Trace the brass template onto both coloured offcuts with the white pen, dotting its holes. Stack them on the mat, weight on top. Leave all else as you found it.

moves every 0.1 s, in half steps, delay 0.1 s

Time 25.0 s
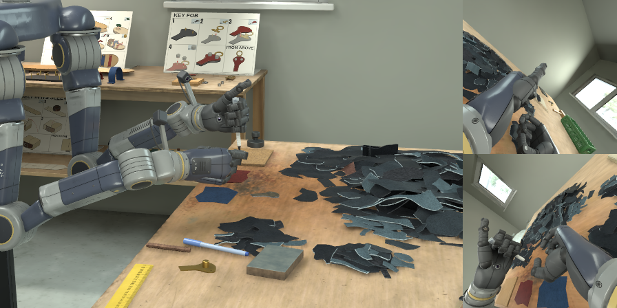C515 R497604645535512593594501465014t517526606i517567608m507544574r490540566l478539559e385635615 L501583648508493401403521490000t567406580i523452560m505455553r488458547l470455551e409635718

R482502401457504522500e522476427 L505500531
R481502403457504522500e522470421 L509500551495498503500
R483502404457504522500e520464425 L511502569492496504500
R485502405457506522500e519460428 L514502585492496504500
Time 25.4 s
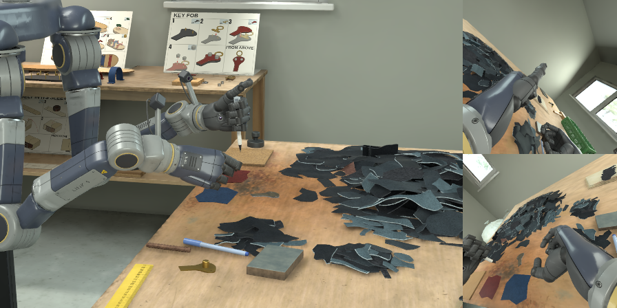C515 R493606620533549581592504460014t517526606i517567608m507544574r490540566l478539559e391628598 L502583656510490401403519488000t567406580i523452560m505455553r488458547l470455551e407635721

R484502406457506522500e517458430 L518502594490496505500
R484504406457504522500e513456435 L518502599488496504500
R482502406457504522500e511454440 L518502600488496504500
R482504406457504522500e509454446 L518502599490496505500
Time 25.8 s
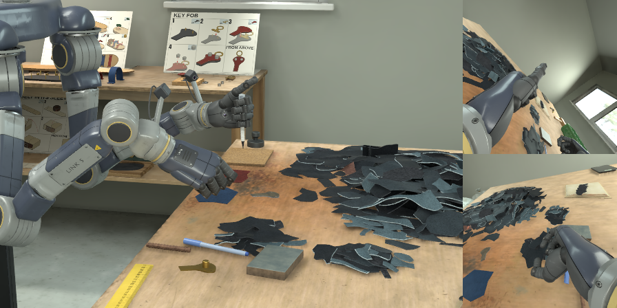C515 R490608597526577559589504455014t517526606i517567608m507544574r490540566l478539559e394619584 L506583676514483403402515483000t567406580i523452560m505455553r488458547l470455551e405636724

R484506408457504522500e505454451 L518504592490496505500
R487506412458506520500e504456457 L515502583491496503500
R486504413458506520500 L514502574492496504500
R488504422463504517500 L511502563494496504500
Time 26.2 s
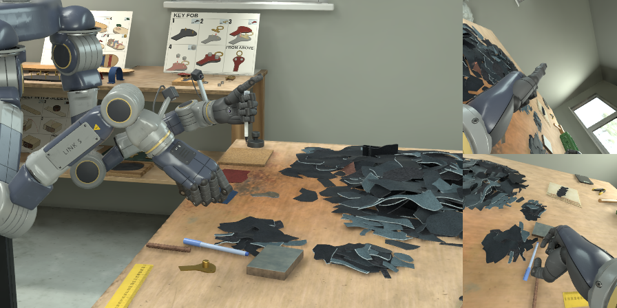C515 R487611576514594530587503451014t517526606i517567608m507544574r490540566l478539559e395609574 L510584695518476404403510479000t567406580i523452560m505455553r488458547l470455551e407636724

R489504431467504517500 L509500551495498503500
R489504444472502514500 L506500540495498503500
R492504455478502510500 L505500529
R493502464483502507500 L503500518
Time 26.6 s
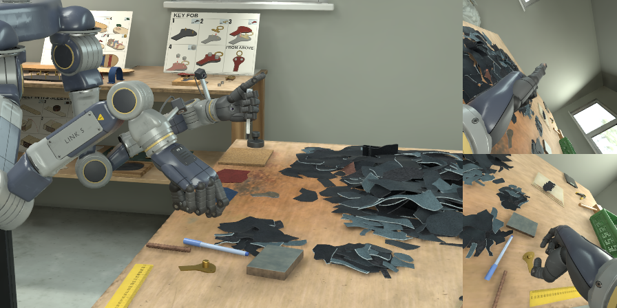C515 R484612560503600508586501448014t517526606i517567608m507544574r490540566l478539559e395605570 L512584706520473406403507477000t567406580i523452560m505455553r488458547l470455551e410635724

R495502475487502506500 L500500506498500499500
R498500487
R499498497497500501500 L497500501
hold
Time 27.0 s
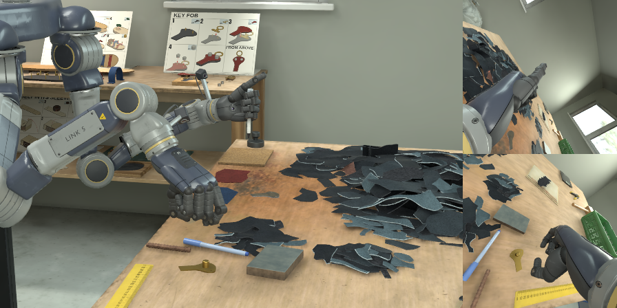C515 R484613555500600500585500447014t517526606i517567608m507544574r490540566l478539559e395603570 L512584707520472406403507477000t567406580i523452560m505455553r488458547l470455551e410635723

hold
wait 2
Ri500501501
Rt500496507i499507509m499500508
Rt501483516i501520517m498507528
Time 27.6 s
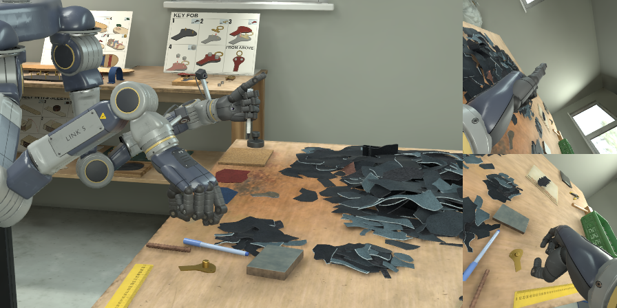C515 R484613555500600500585500447015t517526607i517568608m507544575r490540566l478539559e396603569 L512584707520473406403507477000t567406580i523452560m505455553r488458547l470455551e410635724

Rt499470517i504531515m499533546
Rt499467509i506529507m500557541
Rt498478502i505515501m500550523
Rt498490499i504507499m502534505
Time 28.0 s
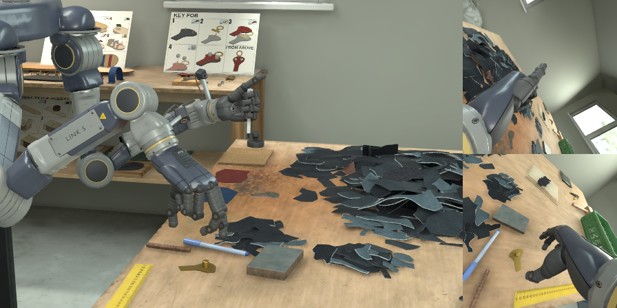C515 R484613555500600500585500447083t517495624i521602625m505583624r490540566l478539559e396603569 L512584707520473406403507477000t567406580i523452560m505455553r488458547l470455551e410635724

Rt498496499m501514500
hold
hold
R504510508500512500500t500510501i500494501m500493500
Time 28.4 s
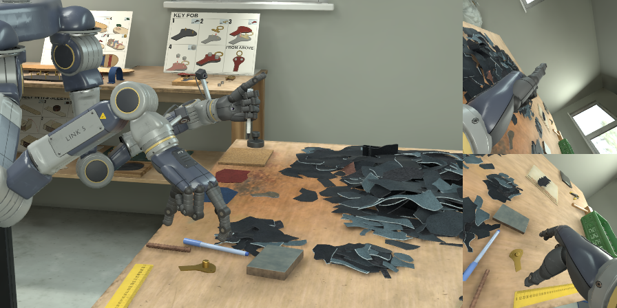C515 R484613555500600500585500447096t515488623i524606624m506606626r490540566l478539559e396603569 L512584707520473406403507477000t567406580i523452560m505455553r488458547l470455551e410635724

R508520515500526500500t500517502i500488501m500489500e512508508
R512528523500536500500t500516501i500487501m500489500e519510513
R512534523498542499500t500512500i500489500m500489500e526512517
R512538523498540499500t500511500i500489500m500488500
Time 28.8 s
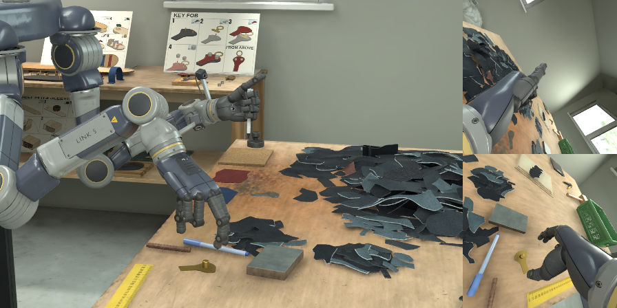C515 R486618558500600500572500431075t515504625i524593626m506595626r490540566l478539559e398605571 L512584707521473406403507477000t567406580i523452560m505455553r488458547l470455551e410635723

R511538518500534500500t500514500i500490500m500488500
R506538513500520500500t500514500i500489500m500488500
R500534506500508500500t500510500i500489500m500488500
R497528501t500509500i500488500m500488500
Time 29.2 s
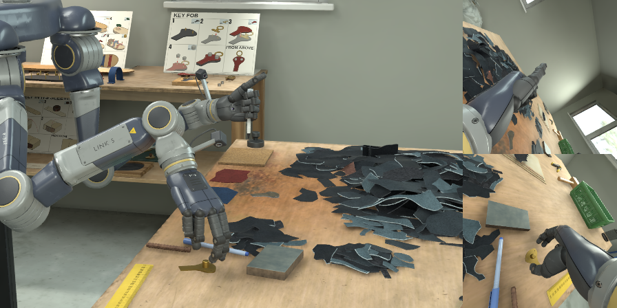C515 R488626562500600500557500417046t515519625i524580626m506580626r490540566l478539559e402608575 L512584707521472406403507477000t567406580i523452560m505455553r488458547l470455551e410635723

R498520499t500508500i500488500m500487500
R499510502t500506499i499496499m500497499r500500499
R499502502t500501500i500496500m500497500r500500499
Rt501505499i500495499m500496499
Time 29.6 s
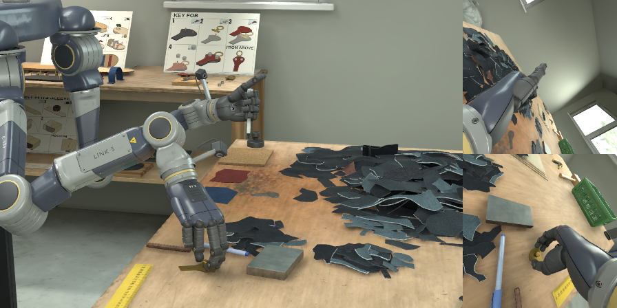C515 R488630562500600500556500417026t515528624i523568625m506569625r490540566l478539559e401611577 L512584707520473406403507477000t567406580i523452560m505455553r488458547l470455551e410635723

Rt501516495i499489498m500490497r500500498l501500498
Rt500504500i500495500m500495500r500500501l501500500
Rt499500501i500497501m500497501r500500501
Rt499490503i501499501m500499502l500500501
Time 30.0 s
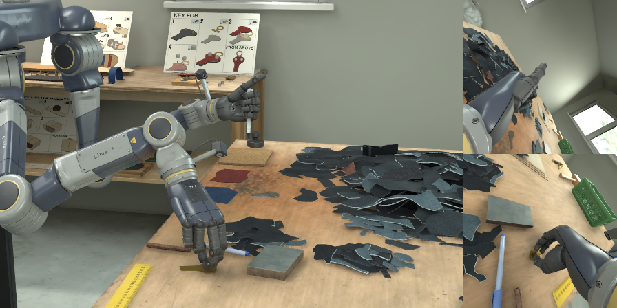C515 R488630562500600500556500417011t515536623i523561625m506562624r490540565l479539559e401611577 L512584707520472406403507477000t567406580i523452560m505455553r488458547l470455551e410635723

Ri500496500m500496500
Rt500496500i500494500m500495500
Rm500495500
Ri500495500m500495500
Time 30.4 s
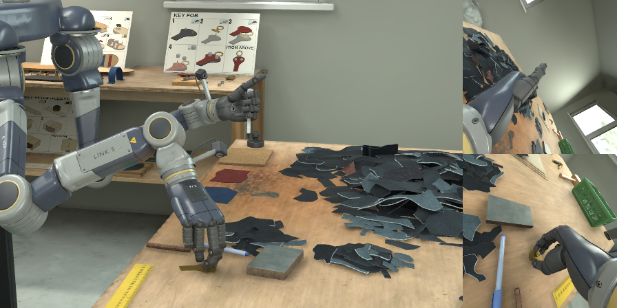C515 R488630562500600500556500417014t515528624i524556626m506558625r490540566l479539559e401611577 L512584707520472406403507477000t567406580i523452560m505455553r488458547l470455551e410635723

Ri500494500m500495500
Rm500495500
Rt501504500i500498499m500498499
Rt501511498i499496498m500496498r500500498l500500499
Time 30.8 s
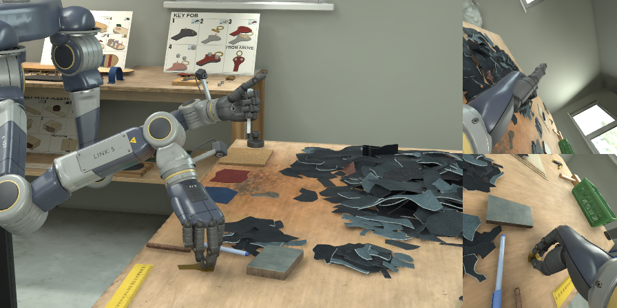C515 R488630562500600500556500417008t515528624i524551626m506553625r490540566l479539559e401611577 L512584707520472406403507477000t567406580i523452560m505455553r488458547l470455551e410635723

Rt502517496i498494497m500494497r500500497l500500497
R497496501t501518495i498492497m500492496l501500497
R497480501t501515495r500500497
R499460502t501515495i498491496m499491495r500500497l501501498
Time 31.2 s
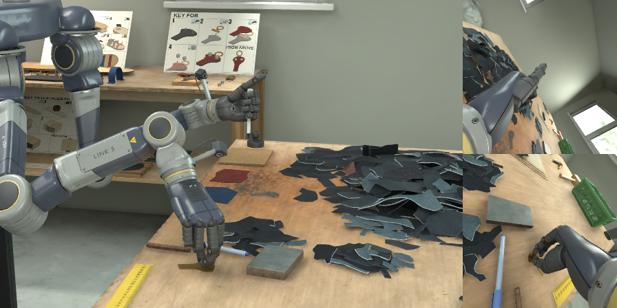C515 R488630562500600500556500417003t516533624i524550625m507552625r490540563l479539557e401611577 L512584707520472406403507477000t567406580i523452560m505455553r488458547l470455551e410635723

R501440511500496500500l501500498e518470483
R501430523500488500500i497492497r500500497l500500498e519466481
R506446559500470500500l500500498e514480490
R510472592500452500500e508498501
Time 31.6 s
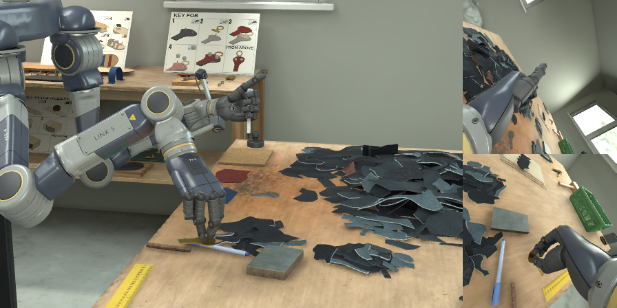C515 R489616568500600500565500424002t516533624i524549625m507552625r490540560l479539554e405605574 L512584707520472406403507477000t567406580i523452560m505455553r488458547l470455551e410635724

R511488607500442500500r500501497l500501498e506506508
R512494611500442500500e510506509
R512498611500442500500e513504511
R512500611500440500500r499501499l500501499e517504512
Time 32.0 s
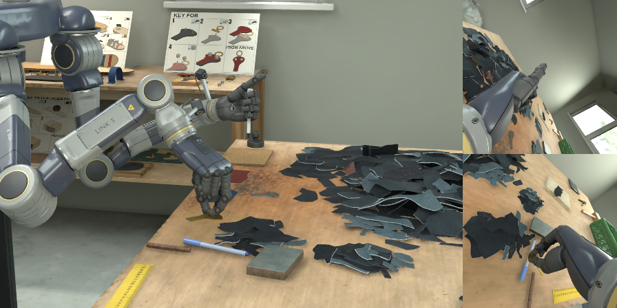C515 R491615588500600499589500454002t515533624i523549625m507552625r490541557l479540552e406606575 L512584707520472406403507477000t567406580i523452560m505455553r488458547l470455551e410635724

R513498609502440501500e522500511
R512498611502442501500e528496511
R512498611501442498500r500501499l500501499e532494512
R513498609501442498500e537492516
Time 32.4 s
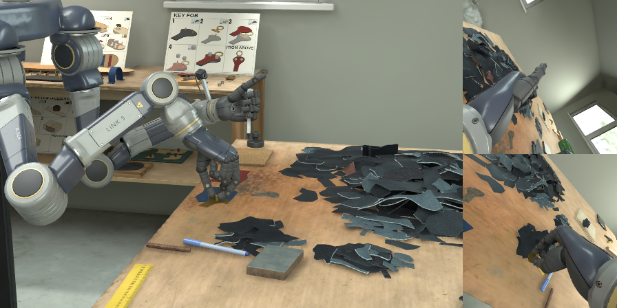C515 R493615616500600499600500503002t515533624i523549625m507552625r490542557l478541551e412605578 L512584707521472406403507477000t567406580i523452560m505455553r488458547l470455551e410635724

R513496609502442501500e542488518
R513496609502442501500e548484522
R513498607500442500500e548484526
R513498603501444498500e549482529
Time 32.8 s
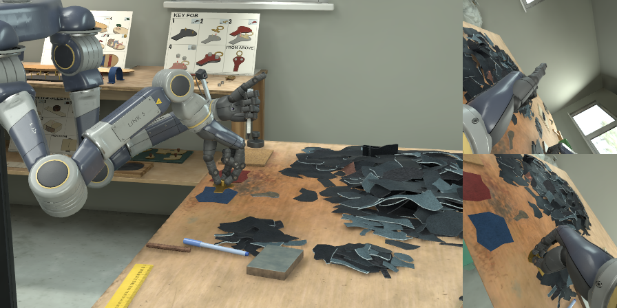C515 R496615637500600499592500540002t515533624i523549625m507552625r490542556l478542551e420603582 L512584707521472406403507477000t567406580i523452560m505455553r488458547l470455551e410635724

R509498594503450499500
R509498581502456501500
R507498568500464500500
R505498556501470498500
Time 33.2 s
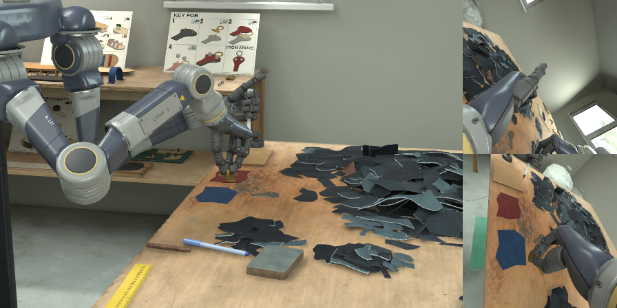C515 R498615656500600500571501571002t515533624i523549625m507552625r490542556l478542551e430599589 L512584707521472406403507477000t567406580i523452560m505455553r488458547l470455551e410636724

R503498543501478498500
R501498530502484501500
R499498515
R499500504501498498500
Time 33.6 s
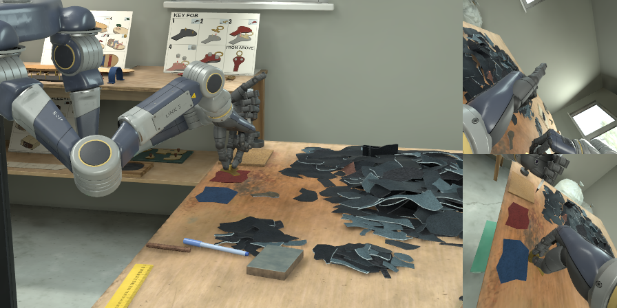C515 R499615665500600500559500581002t515533624i523549625m507552625r490542556l478542551e435597594 L512584707521472406403507477000t567406580i523452560m505455553r488458547l470455551e410636724

hold
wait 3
L498498499
R499498497
hold
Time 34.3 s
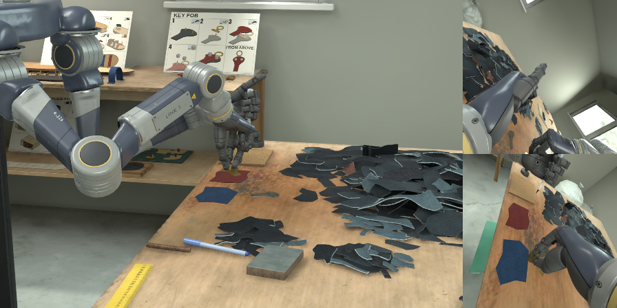C515 R499615665501600500559499581002t515533624i523549625m507552625r490542556l478542551e435597594 L512584707521472406403507477000t567406580i523452560m505455553r488458547l470455551e410636723

hold
hold
R489512509500496500500
R479524518500494500500
R470536528500490500500e489518503
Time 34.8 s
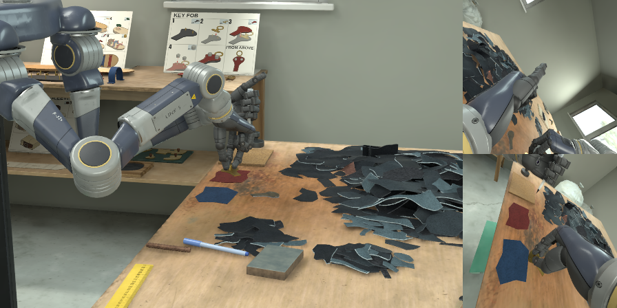C515 R497617666500600500557499582002t515533624i523549625m507552625r490542556l478542551e434599595 L512584707520472406403507477000t567406580i523452560m505455553r488458547l470455551e410636723

R466542533500488500500
R470542526500490500500
R482540517t500515495i498493497r500501500
R491532508500498500500
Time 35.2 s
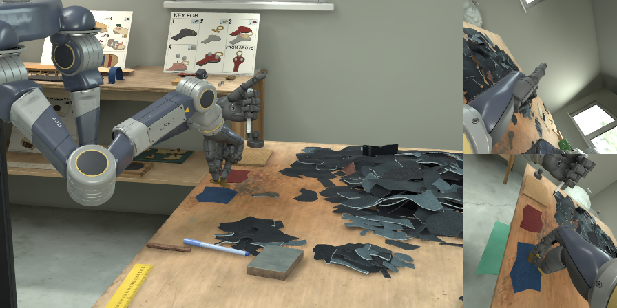C515 R492624671500600500552500586002t515533624i523549625m507552625r490542556l478542551e432603595 L512584707520472406403507477000t567406580i523452560m505455553r488458547l470455551e410635724

R496522501t500511497i499495498m499493497
R498510499t500504499i499498499m500497499
Rt500499500i500501500m500501500r500499500
Rt500498500i500503500m500502500
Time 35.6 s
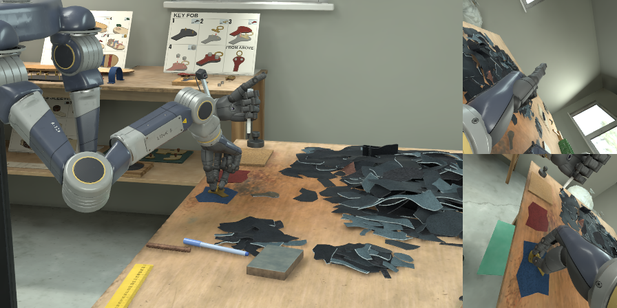C515 R491630672500600500551500586003t515533624i524549625m506552625r490543556l478542551e430605596 L512584707520472406403507477000t567406580i523452560m505455553r488458547l470455551e410635724

Rt500497500i500504500m500504500
Rt500496500i500504500m500505500
Rt500491500i500516500m500514500r500499504l500498504
Rt500494500m500512500l500499503
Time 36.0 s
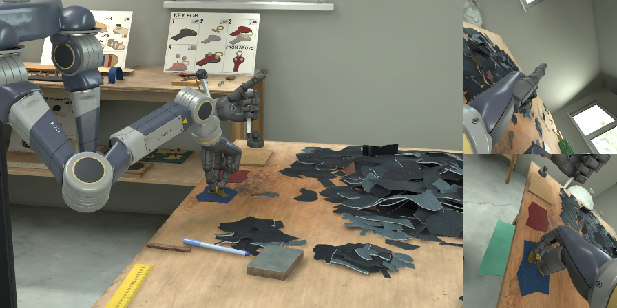C515 R491630672500600500551500586012t515529624i524554625m506557625r490542556l478542551e430605596 L512584707520472406403507477000t567406580i523452560m505455553r488458547l470455551e410635724

Rt500498500r500499507l501498506
Rt500502500i500504500r500499505l500500503
R498496499r500499504l500500503
R498482499r500500502l500500502
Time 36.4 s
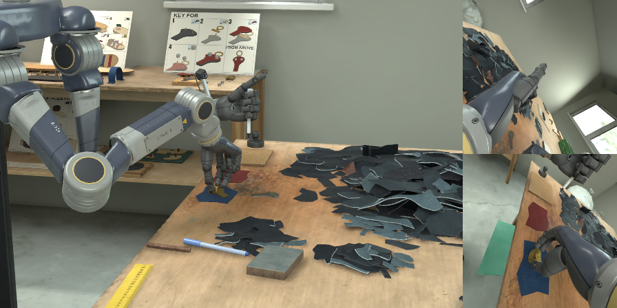C515 R491630672500600500551500586028t515525624i524567625m506568625r490541563l478540556e430605596 L512584707520472406403507477000t567406580i523452560m505455553r488458547l470455551e410635724

R501466498r500500502
R508450496
R514442490l501500501
R520446485r500500501
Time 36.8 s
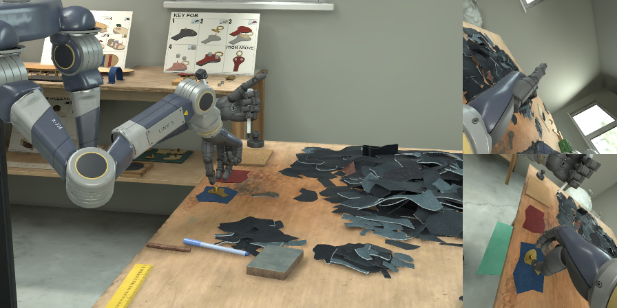C515 R492623672500600500551500586027t515526624i524567625m506568625r490540565l478540558e432602596 L512584707520472406403507477000t567406580i523452560m505455553r488458547l470455551e410635724

R521456486l500499501
R518468489l500499501
R513478492e511478497
R506488496
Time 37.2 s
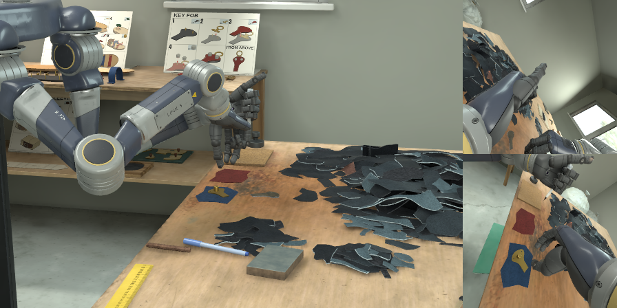C515 R496614669500600500551500586027t515526624i524567625m506568625r490540566l478539559e437596596 L512584707521472406403507477000t567406580i523452560m505455553r488458547l470455551e410635724

hold
R498498499
hold
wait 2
L492500487502504501500
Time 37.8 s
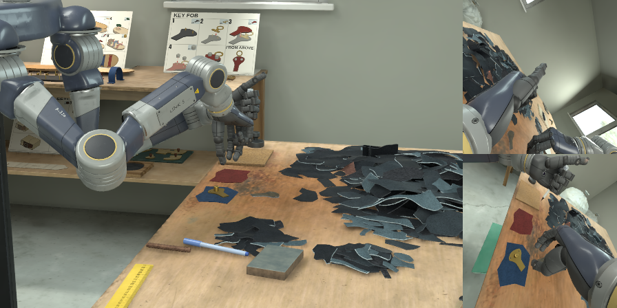C515 R497612668500600500551500586027t515526624i524567625m506568625r490540566l479539560e437594595 L512584707520472406403507477000t567406580i523452560m505455553r488458547l470455551e410635724

R496500499t500495500i500505500m500505500 L483504469504506501500
R486502491497502503500t500487500i500513500m500513500 L474506451503508503500
R473502481492506506500t500479500i500521500m500521500 L467506439503512503500
R457504469489510509500t500475500i500525500m500525500 L462508424505516504500
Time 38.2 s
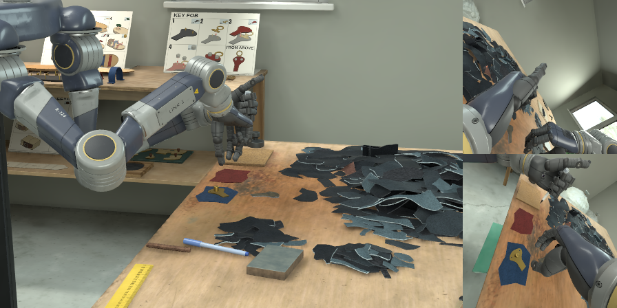C515 R496612668499600499551501586036t515522624i524572625m507573625r490540566l479539560e437595595 L509585701517474405402506481000t567406580i523452560m505455553r488458547l470455551e407636725

R443506460486512512500t500473499i500526499m500526500 L458512415505516504500
R432508450482516515500i500518499m500519500 L456512410504518506500
R426508444480516517500 L456512410506518506500
R425508446482516517500e475496467 L455512412507518504500
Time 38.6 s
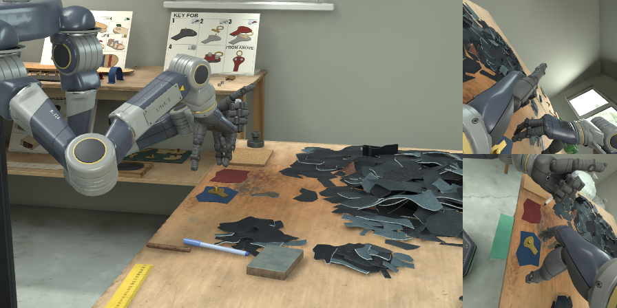C515 R485614658491599489559514580096t515491624i524604625m507603626r490540566l479539560e433595590 L500588683506478403400503493000t567406580i523452560m505455553r488458547l470455551e401636728

R428508449482516517500 L455512412505518504500
R435508454482514515500e478490470 L458512417505516504500
R443508460485512514500e480474464 L462514424505514504500
R452506465487510513500e483462463 L469522441505512504500
